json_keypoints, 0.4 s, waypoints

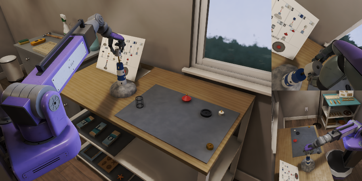R 597 355 1082, 0 -1 -100, 100 0 0, 30, tips 15 23 122, 24 67 123, 7 69 123, -8 28 64, -17 31 57. Camera 23 -703 1565, 45 71 -54, 81 -58 -9
{"arm": {"points": [597.2, 356.5, 1201.9, 572.2, 355.2, 1081.9, 622.1, 355.2, 1081.9], "thumb": [15.1, 23.0, 121.8], "index": [24.0, 67.4, 123.1], "middle": [6.6, 68.5, 122.6], "ring": [-7.9, 28.3, 64.2], "little": [-17.0, 31.2, 56.5]}}

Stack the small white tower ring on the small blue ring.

{"arm": {"points": [597.3, 356.4, 1193.9, 579.9, 355.2, 1073.9, 614.3, 355.2, 1073.9], "thumb": [16.2, 32.5, 119.7], "index": [22.9, 59.8, 121.8], "middle": [6.4, 64.0, 121.2], "ring": [-8.1, 28.4, 62.7], "little": [-16.0, 30.9, 57.6]}}
